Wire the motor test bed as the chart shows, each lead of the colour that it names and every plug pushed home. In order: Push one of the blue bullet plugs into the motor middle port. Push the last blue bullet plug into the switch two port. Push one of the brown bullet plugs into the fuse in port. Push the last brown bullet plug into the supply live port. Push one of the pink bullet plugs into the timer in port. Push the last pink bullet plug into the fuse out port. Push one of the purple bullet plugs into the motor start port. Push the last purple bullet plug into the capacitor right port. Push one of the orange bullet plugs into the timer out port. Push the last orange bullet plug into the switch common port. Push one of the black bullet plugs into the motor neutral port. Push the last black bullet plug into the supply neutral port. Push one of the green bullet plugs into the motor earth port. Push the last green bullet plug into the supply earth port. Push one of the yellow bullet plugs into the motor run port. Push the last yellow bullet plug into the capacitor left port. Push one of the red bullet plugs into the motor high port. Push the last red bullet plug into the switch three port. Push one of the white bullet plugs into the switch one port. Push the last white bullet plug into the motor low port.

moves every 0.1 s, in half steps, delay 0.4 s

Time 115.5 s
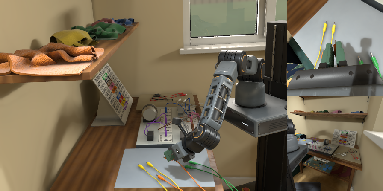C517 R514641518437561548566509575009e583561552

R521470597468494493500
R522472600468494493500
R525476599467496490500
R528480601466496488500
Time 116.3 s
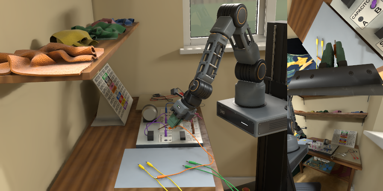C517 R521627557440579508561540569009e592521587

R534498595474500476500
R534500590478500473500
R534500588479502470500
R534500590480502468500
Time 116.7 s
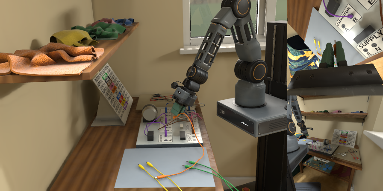C517 R528624578448585487564548560009e601514604

R533502588484500465500
R530506584486500464500
R529510581487500462500
R530512579489500463500
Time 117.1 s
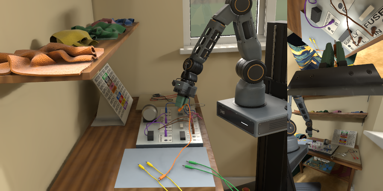C517 R535623597464589471573546551009e605512613

R530516579489500463500
R529520577489500463500
R526530573490500462500
R525540566491500464500
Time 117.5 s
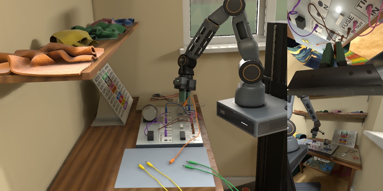C517 R543624615487591461583532546009e601514619

R517558546493500474500
R507572526495500484500
R499566506
R496548498
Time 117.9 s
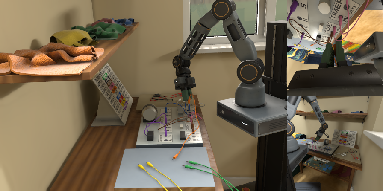C517 R550628631510588453589513544009e592519629

R497526496
hold
hold
hold
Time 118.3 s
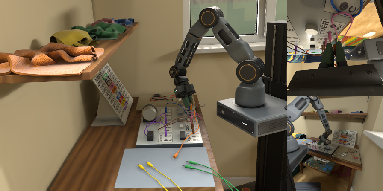C517 R552640638522583449590502543009e580528639

R495508497502500501500
R490514497
R488518496502500501500
R488516496502500501500
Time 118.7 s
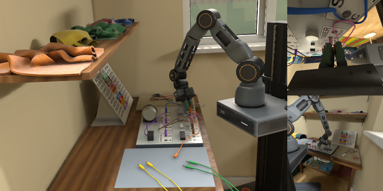C517 R552644637522583449590503543009e578530640

R492514498
R496510498
R500506500
hold
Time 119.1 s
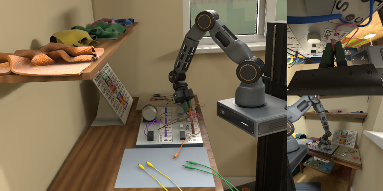C517 R551646637522584450590503543009e576531640

hold
hold
hold
R500502500
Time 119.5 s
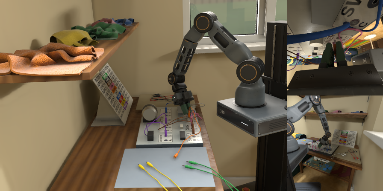C517 R549648636521584450590503543009e575533640

R500504500
R500504500
R500504500
R502504501
R500500500
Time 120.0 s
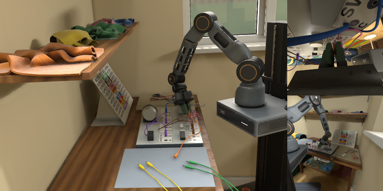C517 R550649637521584450590503543009e575533640

hold
hold
hold
hold
